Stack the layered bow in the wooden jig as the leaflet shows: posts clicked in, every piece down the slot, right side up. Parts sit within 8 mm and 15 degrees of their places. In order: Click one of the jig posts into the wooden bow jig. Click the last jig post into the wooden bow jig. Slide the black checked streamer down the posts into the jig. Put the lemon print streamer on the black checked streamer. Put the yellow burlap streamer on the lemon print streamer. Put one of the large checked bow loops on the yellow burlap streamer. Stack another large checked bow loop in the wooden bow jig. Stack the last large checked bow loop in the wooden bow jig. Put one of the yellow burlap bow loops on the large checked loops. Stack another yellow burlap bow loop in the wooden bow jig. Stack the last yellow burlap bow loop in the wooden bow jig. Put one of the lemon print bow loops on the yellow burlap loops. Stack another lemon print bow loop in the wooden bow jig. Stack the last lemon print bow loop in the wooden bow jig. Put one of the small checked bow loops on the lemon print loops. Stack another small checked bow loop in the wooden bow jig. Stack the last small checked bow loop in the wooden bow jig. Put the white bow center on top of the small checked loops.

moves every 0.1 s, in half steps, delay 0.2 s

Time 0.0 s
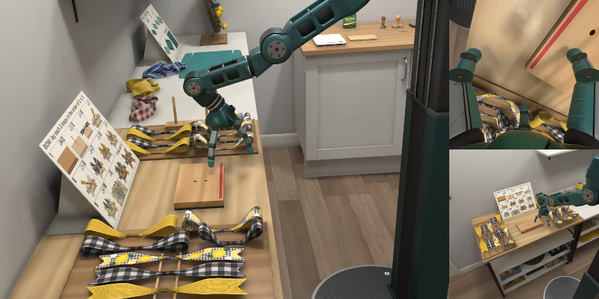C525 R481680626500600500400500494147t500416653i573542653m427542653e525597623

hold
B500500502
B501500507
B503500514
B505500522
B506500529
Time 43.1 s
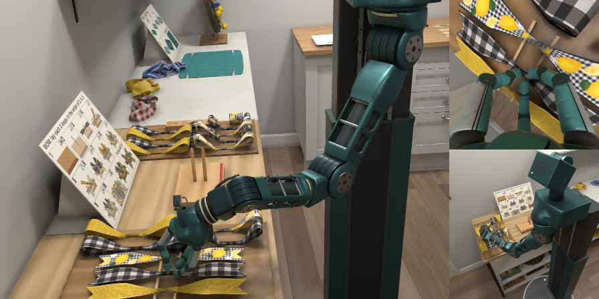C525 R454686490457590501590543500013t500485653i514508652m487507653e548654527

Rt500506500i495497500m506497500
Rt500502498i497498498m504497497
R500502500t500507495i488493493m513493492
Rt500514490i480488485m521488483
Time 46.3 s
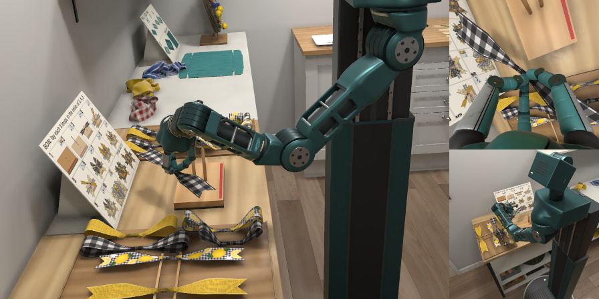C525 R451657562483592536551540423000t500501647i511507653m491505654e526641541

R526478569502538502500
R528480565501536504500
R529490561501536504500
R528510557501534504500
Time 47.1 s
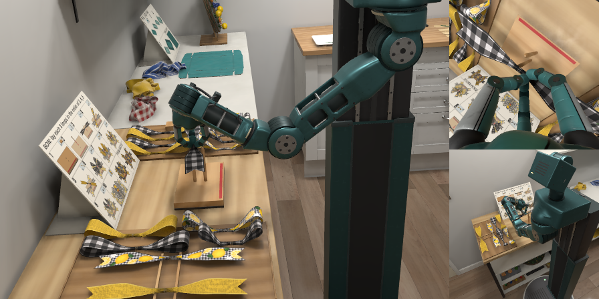C525 R462653589499591542504542409000t500501647i511506653m491505654e522638553

hold
R500500498500500500500
hold
R500504500
R500510502498502502500
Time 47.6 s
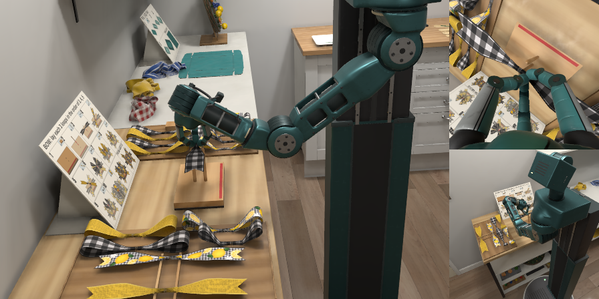C525 R463653591501590543500543410000t500501647i511506653m491505654e522638553

R502518502
R502528502498500502500
R500540500
R500552500
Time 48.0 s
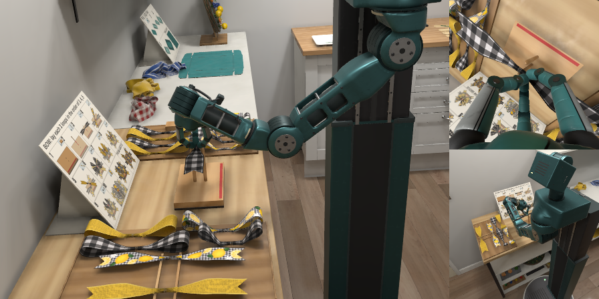C525 R463656591501591542499542409000t500501647i511506653m491505654e522639554

R500560500
R500564500
R502564500
R502560500
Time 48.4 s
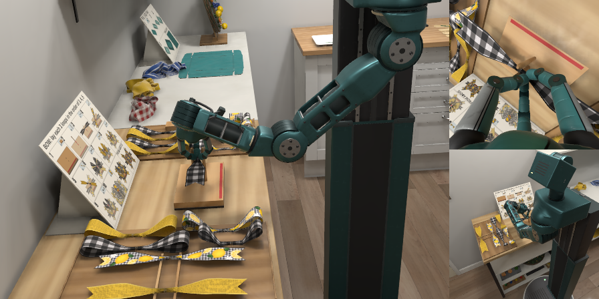C525 R463666591500591541499541409000t500501647i511506653m491505654e525642554

R502552500
R500542500
R500530500
R500520500
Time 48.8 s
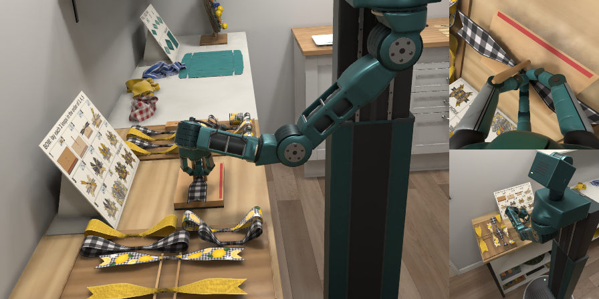C525 R464679591500591541499541409000t500501647i511506653m491505654e528645554

R500510500
hold
hold
Rt500510493i474485480
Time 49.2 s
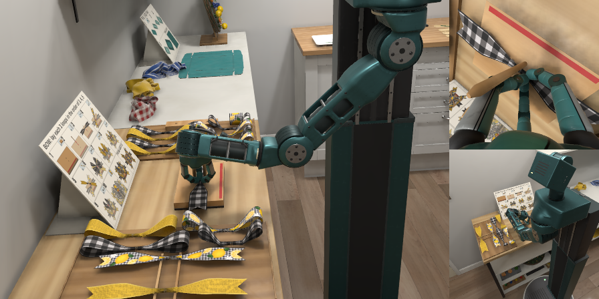C525 R463684591500591541499541409000t500501647i511506653m491505654e529646554

Rt500504497i480489486m520488485
Rt500491502i494496495m506497494
Rt500482504i504502499m495503498
Rt500483505i505503500m494504499
Ri506503501m493504500
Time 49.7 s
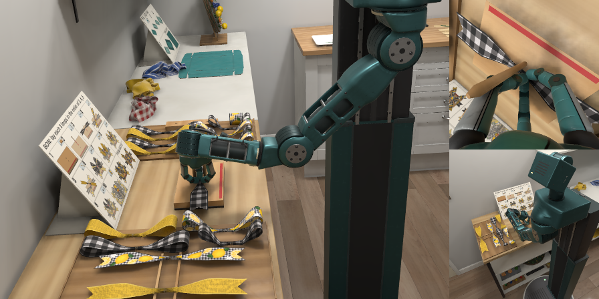C525 R463684591500591541499541409001t500497648i511506652m490506653e529646554

Ri504502501m495503501
Ri501501500m499501500
hold
hold
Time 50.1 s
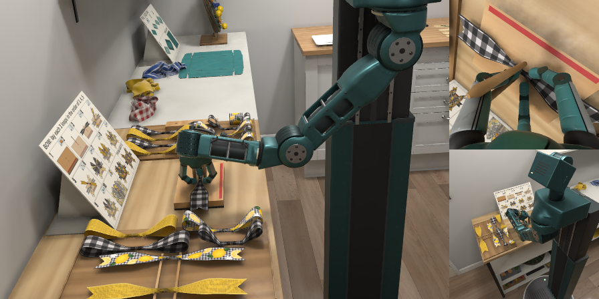C525 R463684591500591541499541409020t500482653i516509652m483510652e529646554

hold
R501486496
R501470492
R500444488
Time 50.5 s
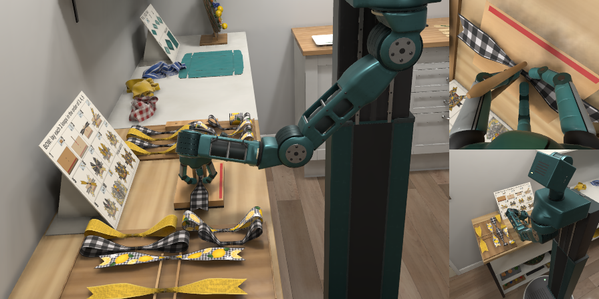C525 R463683591500591541499541409020t500482653i516509652m484509652e529646554

R501424484
R499412480
R499414480
R498428473498494498500
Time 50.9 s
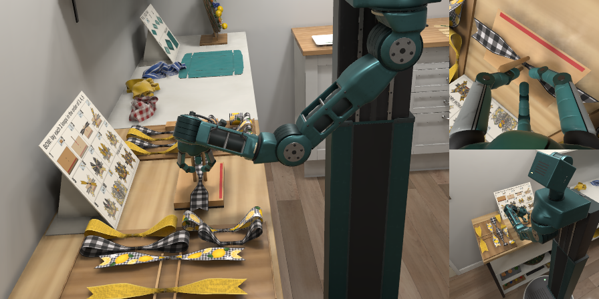C525 R463670588500591541499541409020t500482653i516509652m484509652e527644553

R496450461497486495500t500497499i502501500m498501500
R492488436491468493500t500491499i507504500m493504500
R490520411487452490500t500486500i512507501m488507501
R490536393486440488500t500483500i515509500m485509500
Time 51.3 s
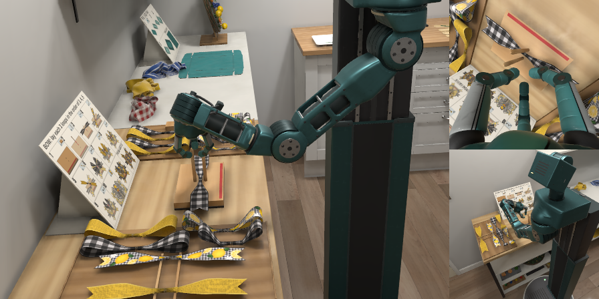C525 R463657581498592539506539408022t500481652i517510652m483510652e524640550

R496540386486434488500t500482500i516510500m484509500
R502538381487432490500t500486500i513508500m487507500
R509536380487432492500
R515532381489432492500
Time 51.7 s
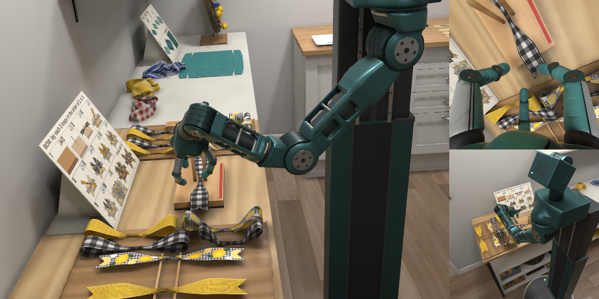C525 R461665558492596528550528418060t500460652i533519652m467519652e530645543

R521528380491430494500
R529524379490430498500
R535520382492432501500
R540516389491436503500
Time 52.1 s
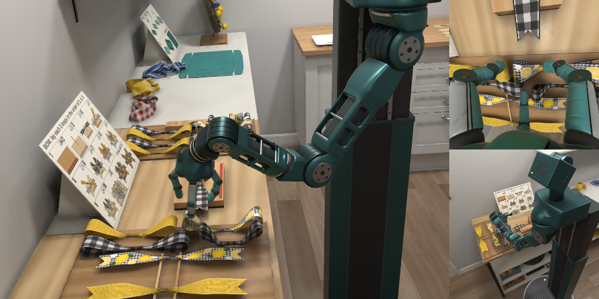C525 R464671532486598516585520451072t500455652i539522653m462522653e539651537

R542512399491442503500
R534506424493456503500
R521502455496474501500
R509502479498488502500
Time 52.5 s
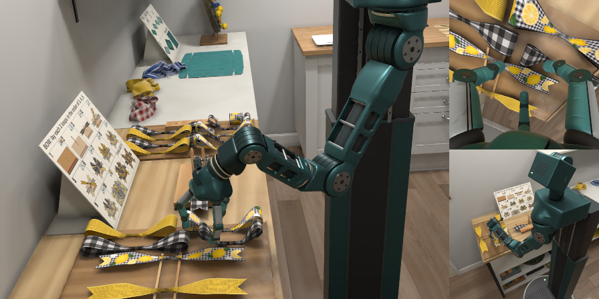C525 R473674509480598503598520492073t500455652i539522653m461522653e548657534

R503500494498496500500
R500500500
hold
R500502502
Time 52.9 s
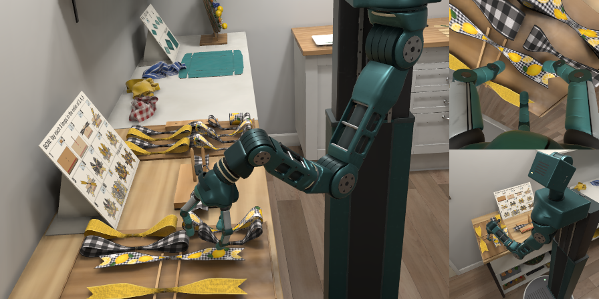C525 R475674505479598500598521500073t500455652i539522653m461522653e551658533

R500510502
R502522500500502500500
R502538500
R502548500
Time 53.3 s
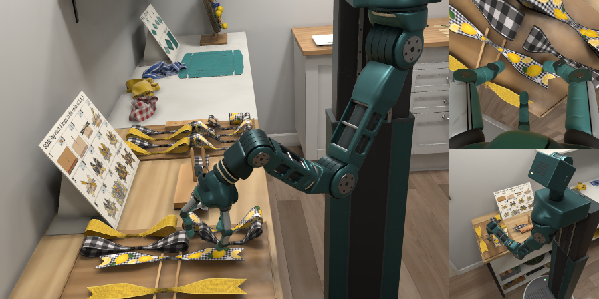C525 R474676505480598500598520500073t500455652i539522653m461522653e551658534

R502544502
R500532500t500503500i497498500m503499500
R500520500t500508500i493496500m507496500
R500512500t500506500i496498500m504498500
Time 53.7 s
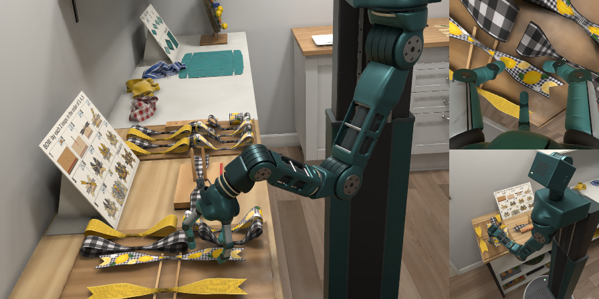C525 R475685505480598500598520499073t500455652i539522653m461522653e554660536

Rt500504499i494497499m506497499
Rt500502500i498499500m502499500
Rt500505500i495497500m504497500
Rt500504500i500500501m499500500
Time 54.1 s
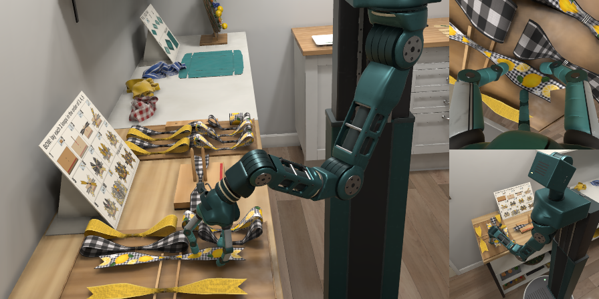C525 R475687505480598500598520499060t500462652i533519652m467519652e555661536

Rt500501500i499499500m501500500
Rt500501499i495497498m505497498
Rt500503499i492495497m509495498
R501500494
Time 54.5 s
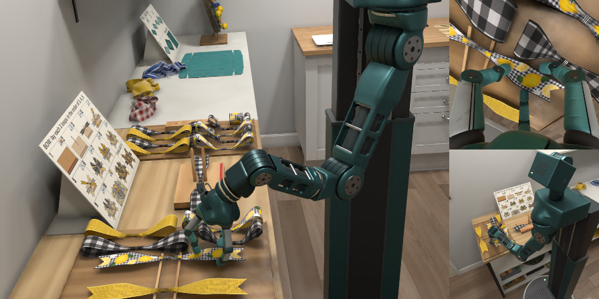C525 R475687505479598500598521499057t500465652i533519653m467519653e555661536

R500500488
R501500480m507496498
R501500478500502502500
R501498482
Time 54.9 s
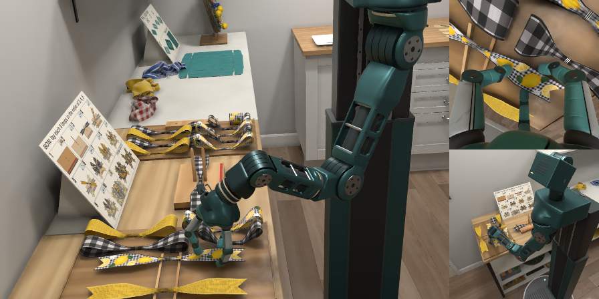C525 R475687504480598500598520499053t500468651i531518652m468518652e555661536

R500498488500500500500
Rt500498500i496497499m505497499
R500500498t500492501i502501500m499501500
Rt500488501i506504500m494504500
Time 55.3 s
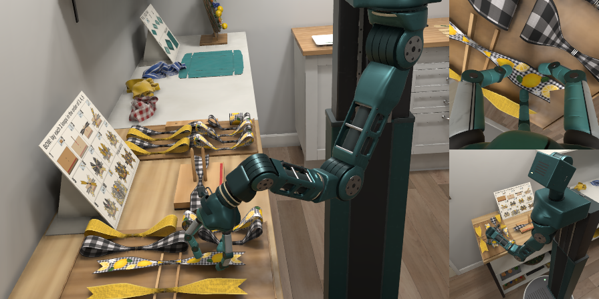C525 R475687500479598500598521499053t500468651i531518652m468518652e555660534

Rt500489501i507504500m493504500
Ri506504500m493504500
Ri503502500m497502500
hold
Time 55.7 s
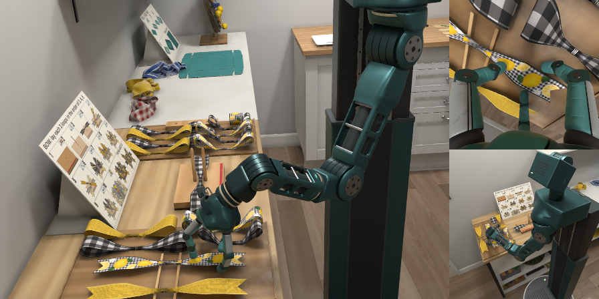C525 R475687500479598500598521499069t500456652i537521652m463521652e555660533

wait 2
R498484500500500502500
R490466500499500504500t500503500i498499500m502499500
R470450499500500514500t500508500i493496500m507496500
R447446502500502524500t500512500i490494500m510494500
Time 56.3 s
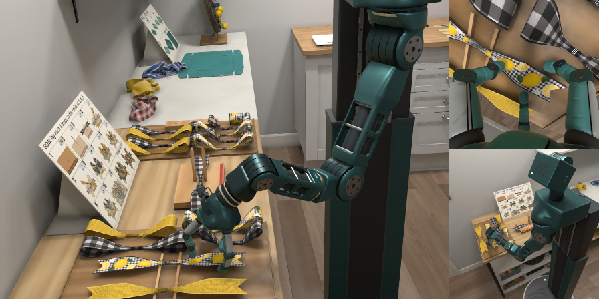C525 R475686500479598500598521499073t500455652i539522652m461523652e555660533

R431454501501502535500t500512500i490494500m510494500
R425470502500500536500t500512500i490494500m510494500
R439478501501498531500t500512500i490494500m510494500
R462482500501498522500t500510500i490494500m510494500
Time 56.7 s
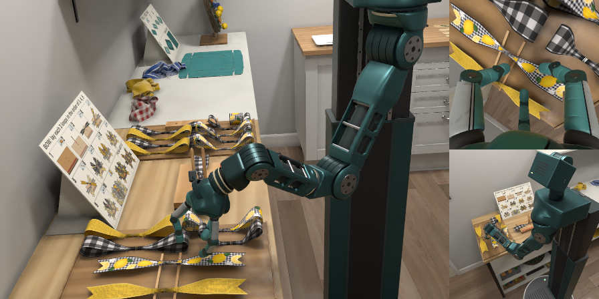C525 R464675500463593500593537498053t500466652i531518652m469518652e551658532

R484488499t500503499i496498499m504498499
R496496501t500506498i493496497m507496497
Rt500502500i497498500m503498500
Rt500503499i497498499m503498499
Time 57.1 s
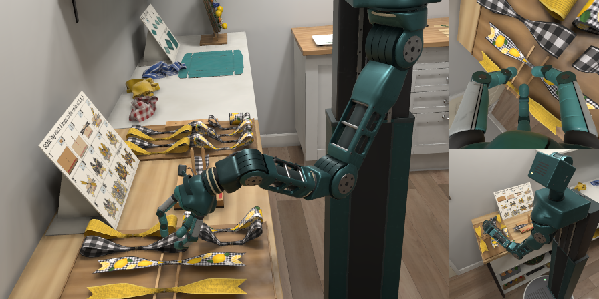C525 R455672500449586500586551499029t500478652i520512652m480512652e551657532

Rt500503499i496497499m504497499
R500504500t500499501i501501501m499501501
R502514500t500501500i498499499m502499499
R502526500t500498502i502501502m498501502
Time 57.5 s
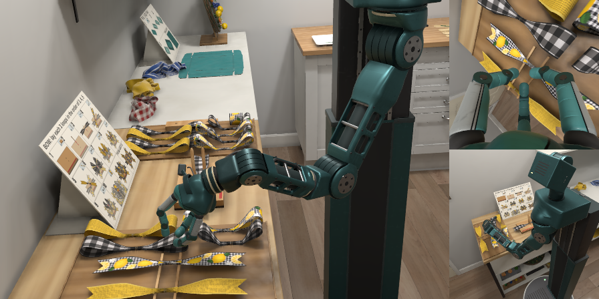C525 R455671500449586500586551499021t500481651i516510651m483510651e550657532

R500546500
R500560498502502502500
R502556500
R502538500500500500500t500504500i498499500m503499500
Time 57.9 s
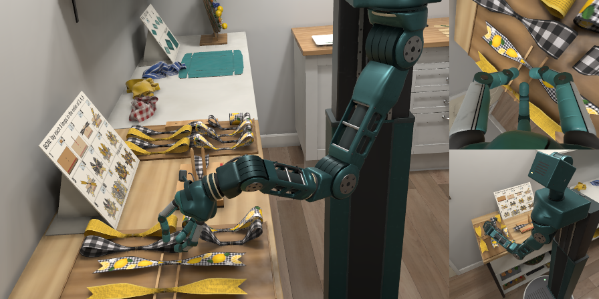C525 R455677500449586500586551499023t500480652i517510652m483510652e552659533

R500520500t500506500i495497500m505497500
R500512500t500506500
R500506500t500506500i495497500m505497500
Rt500506500i495497500m505497500
